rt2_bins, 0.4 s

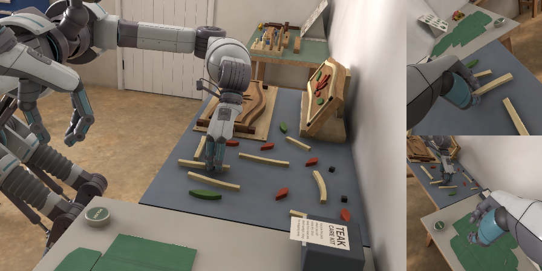R 399 -640 272, -1 1 -100, 94 35 0, 23, tips 21 36 153, 33 80 155, 9 80 154. L 662 -254 28, 0 -1 -100, 3 100 -1, 9, tips 22 -42 153, 34 -72 154, 9 -71 155. Camera 721 -1272 609, -9 89 -44, 99 13 6

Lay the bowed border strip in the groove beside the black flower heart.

0 128 128 128 128 128 128 205 128 128 128 128 128 128 128 128 128 128 152 165 128 128 143 255 128 128 128 128 128 128 128 128 128
